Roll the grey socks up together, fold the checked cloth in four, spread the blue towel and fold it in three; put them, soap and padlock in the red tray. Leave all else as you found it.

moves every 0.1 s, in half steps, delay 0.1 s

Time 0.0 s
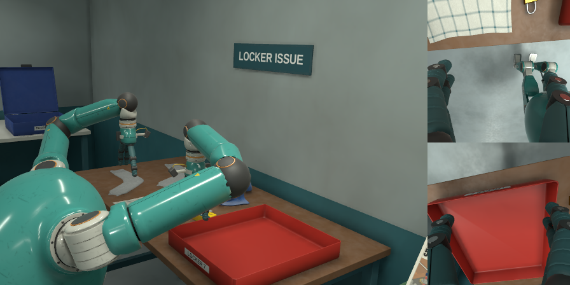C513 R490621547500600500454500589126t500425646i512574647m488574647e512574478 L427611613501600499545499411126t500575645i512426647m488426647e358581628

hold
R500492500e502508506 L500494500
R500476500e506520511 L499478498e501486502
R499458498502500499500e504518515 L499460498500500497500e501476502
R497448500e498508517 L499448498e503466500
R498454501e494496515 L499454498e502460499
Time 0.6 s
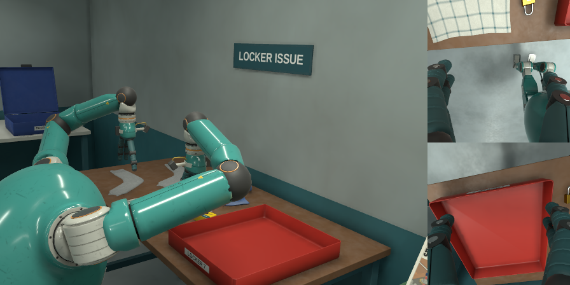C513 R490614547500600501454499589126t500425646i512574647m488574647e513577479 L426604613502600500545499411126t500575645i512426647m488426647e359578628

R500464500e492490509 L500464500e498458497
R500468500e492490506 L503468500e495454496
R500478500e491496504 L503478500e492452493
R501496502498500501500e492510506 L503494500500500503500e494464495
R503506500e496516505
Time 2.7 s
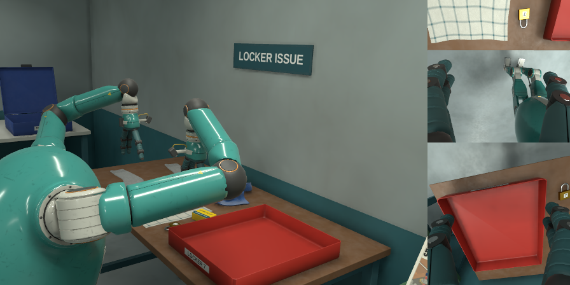C513 R490606547500600500454500589126t500425646i512574647m488574647e510577483 L430600620509599492555489417126t500575645i512426647m488426647e356570628

L523522523491490492500e507530510
L526526521490492493500e510530510
L530530520490492493500e514536512
L535532516490492493500e520538513
L541534511490494493500e524534512
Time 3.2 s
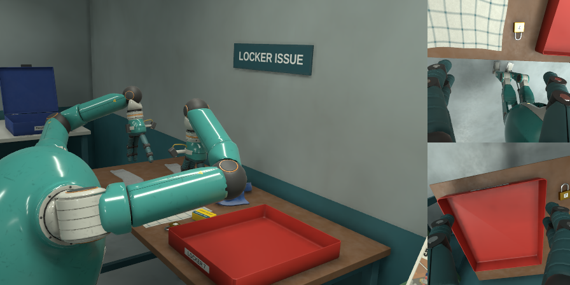C513 R490606547500600500454500589126t500425646i512574647m488574647e510577483 L436607626517597484560477424126t500575645i512426647m488426647e358579631

L547534509491496495500e533532513
Re500500500 L551534504492496496500e540532512
L556534500492498496500e544530512
L561536494493500498500e550524509
L564532489493502498500e552520508
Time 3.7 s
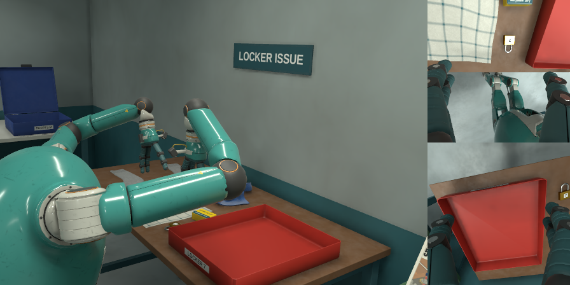C513 R490606547500600500454500589126t500425646i512574647m488574647e511578483 L449616627521595476562468429126t500575645i512426647m488426647e367588634

L566526484e552508505
L565536480498504501500e561510504
L567518479503506500500e561496501
L565522476504506502500e560494499
L562520475506506501500e563492497
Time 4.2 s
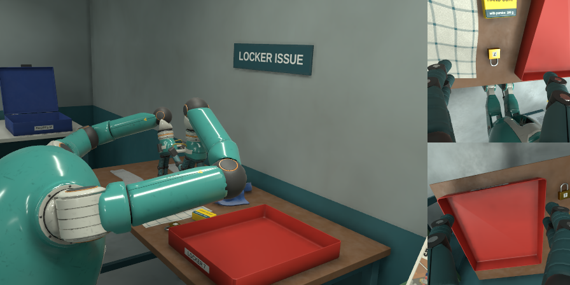C513 R490605547500600500454500589126t500425646i512574647m488574647e510577483 L467624623521594473560466427126t500575645i512426647m488426647e384590636

L560514477508506501500e561484494
L556510475511508501500e557478492
L551508478514506502500e553474490
L549504482514506502500e549472488
L546498485514506502500e545468486
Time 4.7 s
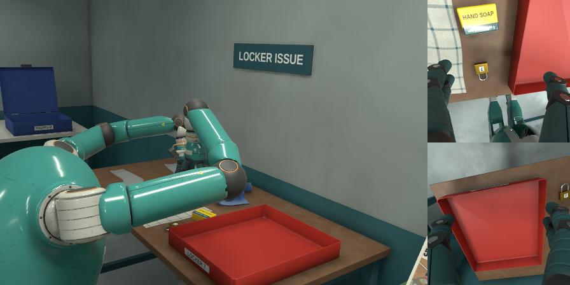C513 R490606547500600500454500589126t500425646i512574647m488574647e510578483 L483628617517597480556474421126t500575645i512426647m488426647e400586634

L542498486516506501500e542470486
L537494489517504499500e536466485
L532494493516504501500e533470484
L529490498516504501500e532466483
L526492501514502499500e526470485
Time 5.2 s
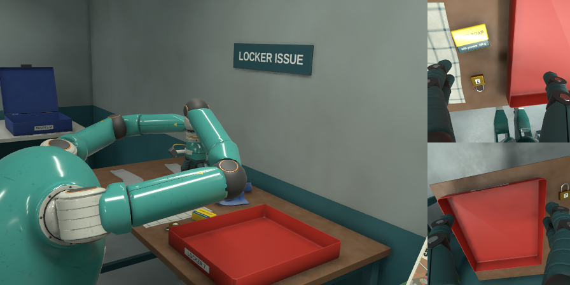C513 R490606547500600500454500589126t500425646i512574647m488574647e510577483 L494627614515599493552486416126t500575645i512426647m488426647e412577630

L523488500514502499500e522474486
L518490501512502499500e520478487
L515488503510502500500e511476489
L510492503509502498500e511482491
L508494501507500500500e510488493
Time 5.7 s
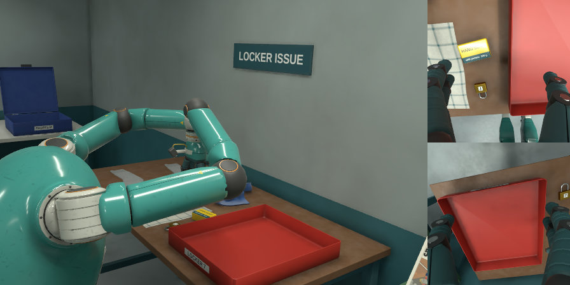C513 R490606547500600500454500589126t500425646i512574647m488574647e510577483 L499624615515599505550496414126t500575645i512426647m488426647e418570626

hold
hold
hold
hold
R503502500500496500500t500501500i500499500m500499500 Lt500499500i500501500m500501500
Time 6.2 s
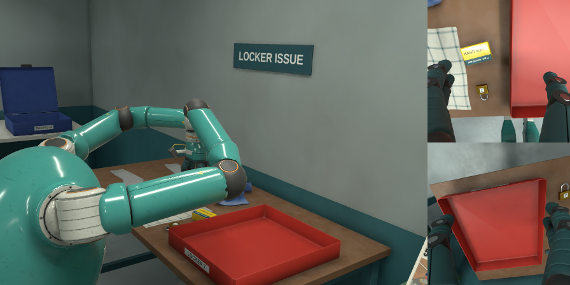C513 R490606547500600500454500589126t500425646i512574647m488574647e510578483 L500624615515599508550499414126t500575645i512426647m488426647e419569625

R515510496500470500500t500509500i500491500m500491500e505484481 L500498500t500491500i500509500m500509500
R528518491500442500500t500512500i500488500m500488500e509466466 Lt500488500i500512500m500512500
R534520489500428500500t500511499i500489499m500489499e508460461 Lt500489500i500511500m500511500
R537524489500428500500t500508499i500490499m500490499e506468465 Lt500492500i500511500m500511500
R537522492500428500500t500506500i500489500m500489500e506490472 Lt500494500i500511500m500511500
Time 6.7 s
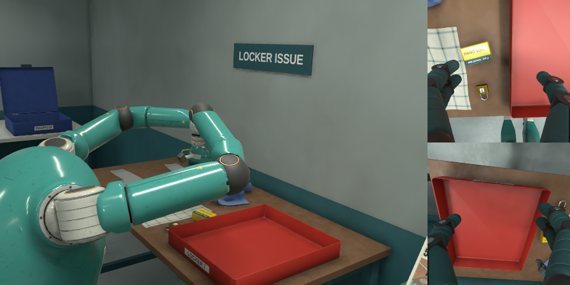C513 R495609546500600500426500567108t500437646i512562647m488562647e512572477 L500623615515599508550499414109t500563646i512438647m488438647e419568625

R535522490500428500500t500506500i500488500m500488500e508512481 Lt500494500i500511500m500511500
R535524490500426500500t500506500i500487500m500487500e509522486 Lt500494500i500511500m500511500
R537524489500426500500t500507500i500488500m500488500e507518487 Lt500493500i500511500m500511500
R534522489500426500500t500508500i500488500m500488500 Lt500492500i500511500m500511500
R534522489500428500500t500509500i500488500m500488500 L500500500502502499500t500492500i500512500m500512500
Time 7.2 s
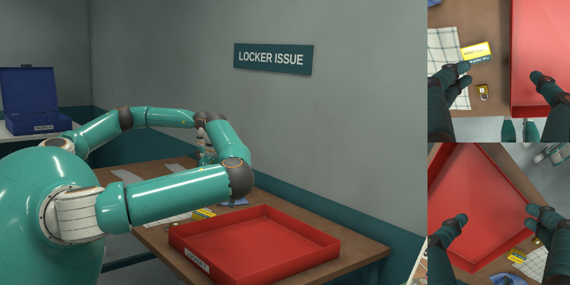C513 R505615543500600500400500506080t500447646i512544646m488544646e514574472 L500623615515599508550499414082t500554646i512455647m488455647e419568625

R535524490500428500500t500509500i500488500m500488500 Lt500491500i500512500m500512500
R535524490500426500500t500509500i500495500m500495500 L500500500500500500500t500491500i500511500m500511500
R535522490499426498500t500509500i500495500m500495500 L500498500t500491500i500505500m500505500
R533522490499432498500t500512500 Lt500489500i500504500m500504500
R521514494500456500500t500501500i500499500m500499500 Lt500489500
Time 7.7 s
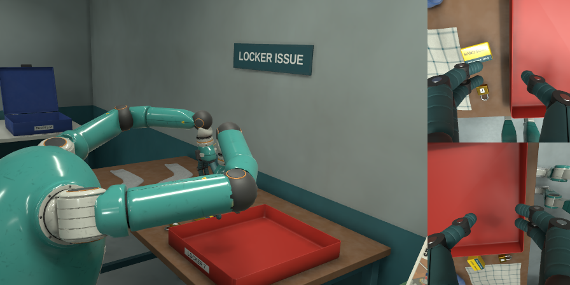C513 R514622540500600499419499441053t500460646i512531647m488531647e515579468 L500623615516598508550499413053t500540646i512470647m488470647e418568625

Rt500508498i500492498m500492498 Lt500493498i500508498m500508498
Rt500504500i500499500m500499500 Lt500497499i500501499m500501499
Rt500505500 Lt500498500i500499500m500499500
Rt500505500i500498500m500498500
Rt500501500i500501500m500501500 B500501500
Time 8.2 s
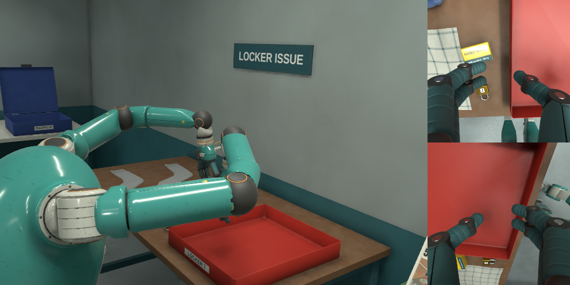C513 R517623539500600499432499427040t500469645i512527646m488527646e516581467 L500623615516598508550499413039t500530645i512474646m488474646e418568625

B501503500
B501505501
B501507501
B502509501
B502511501
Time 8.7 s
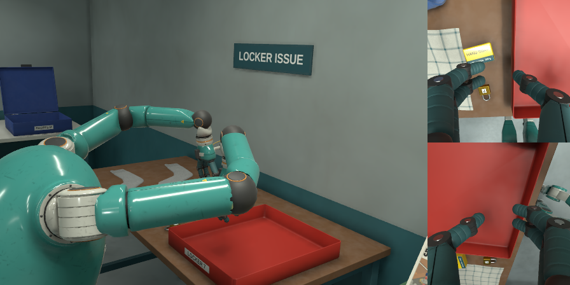C513 R516624541500600499432499427039t500471645i512527646m488527646e515581469 L500623617516598508550499413039t500529646i512473647m488473647e418568627

B503512501
B503514501
B503516501
B504518502
B504520502
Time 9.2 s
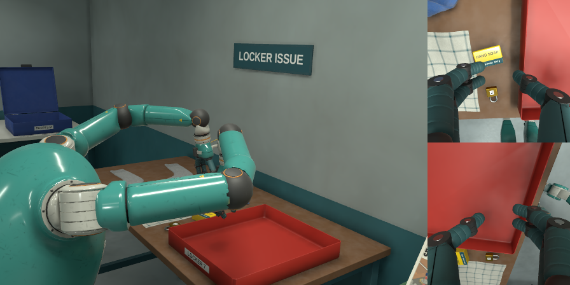C513 R514624549500600499432499427040t500471645i512527646m488527646e513581477 L497623624516598508550499414039t500529646i512473647m488473647e415568634

B504522502
B505524502
B506525503
B506526503
B505528503
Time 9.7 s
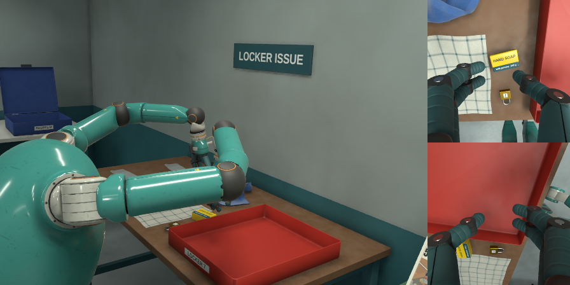C513 R510623562500600499433500426040t500471645i512527646m488527646e510581490 L493623637516598508551499414039t500529646i512473647m488473647e411568646

B506530503
B506531503
B506532503
B507533503
B507534503
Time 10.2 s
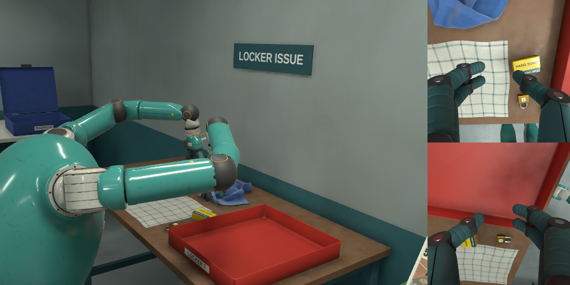C513 R505624579500600499434499425040t500471645i512527646m488527646e506581507 L487623655515598508552499415039t500529646i512473647m488473647e404568662

B507535504
B508536504
B508537504
B508538503
B508539503
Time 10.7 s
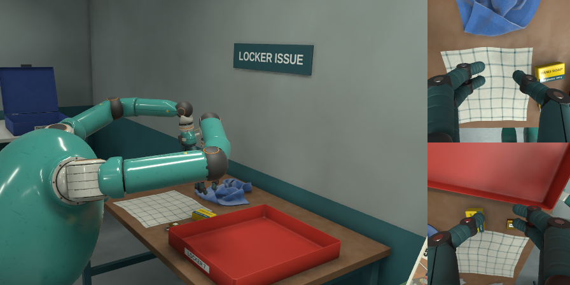C513 R499623600500600499435500424040t500471645i512527646m488527646e500581528 L479623675515598509553499415039t500529646i512473647m488473647e397568681

B508540504
B508540504
B508540504
B508541504
B508541504
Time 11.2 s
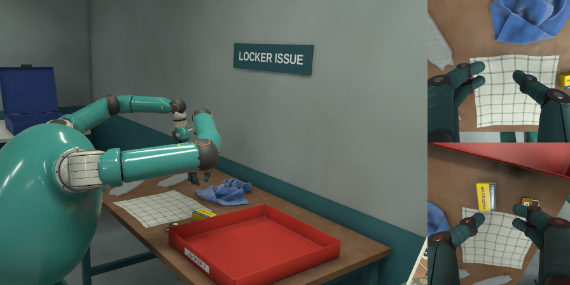C513 R491623622500600499436499423040t500471645i512527646m488527646e494581551 L471623697515598509554499416039t500529646i512473647m488473647e388568703

B508541504
B509541504
B509541504
R500500500 B508540504
B508540504
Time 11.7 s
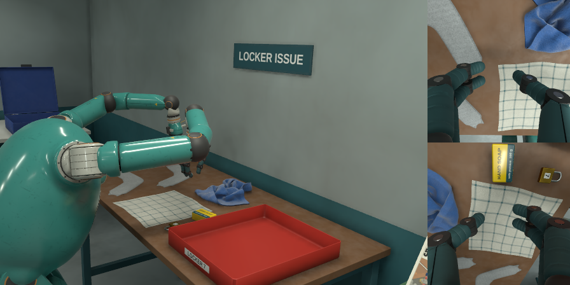C513 R483623646500600499437499423040t500471645i512527646m488527646e487581574 L461623720515598509556499417039t500529646i512473647m488473647e379568724

B508540504
B508540504
B508539504
B508538504
B508537504
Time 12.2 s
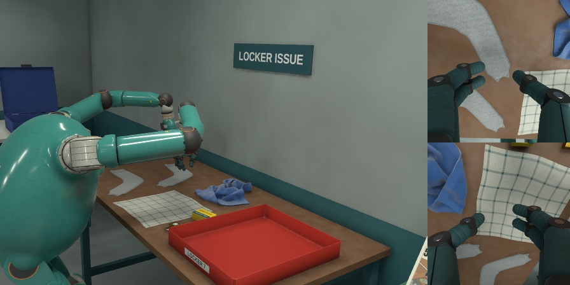C513 R474623669500600499438499422040t500471645i512527646m488527646e480581597 L452623743515598509557499418039t500529646i512473647m488473647e369568746

B507536503
B507536503
L500500500 B507535504
B507534504
B507533503
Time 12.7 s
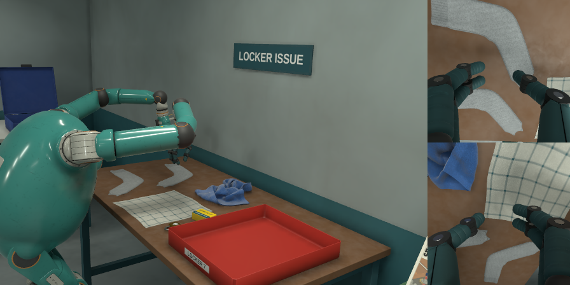C513 R467623689500600499439499421040t500471645i512527646m488527646e473581617 L443623763515598509558499419039t500529646i512473647m488473647e361568765

B507531503
B506529503
B505528503
B505527502
B506526502
